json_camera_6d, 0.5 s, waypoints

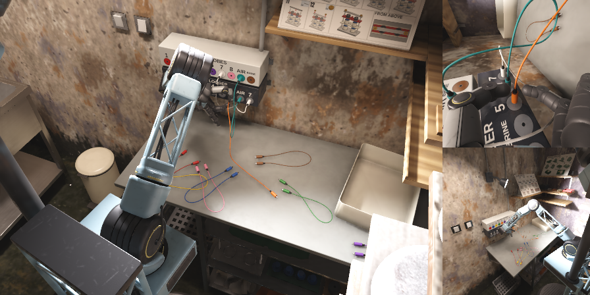R 41 -198 1590, 93 25 26, -36 54 76, 20, tips 0 -23 158, 30 124 158, 0 21 160, -30 125 157. Base. Camera 1239, -2 -70 -72
{"arm": {"position": [0.041, -0.198, 1.590], "rotation": [-0.047, 0.807, -0.589, -0.358, 0.537, 0.764], "gripper": 0.020, "thumb": [0.000, -0.023, 0.158], "index": [0.030, 0.124, 0.158], "middle": [0.000, 0.021, 0.160], "ring": [-0.030, 0.125, 0.157]}, "base": [0.000, 0.000, 0.000]}

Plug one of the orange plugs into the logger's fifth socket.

{"arm": {"position": [0.041, -0.198, 1.590], "rotation": [-0.048, 0.806, -0.589, -0.359, 0.537, 0.764], "gripper": 0.009, "thumb": [0.000, -0.018, 0.158], "index": [0.030, 0.125, 0.157], "middle": [0.000, 0.014, 0.160], "ring": [-0.030, 0.124, 0.157]}, "base": [0.000, 0.000, 0.000]}
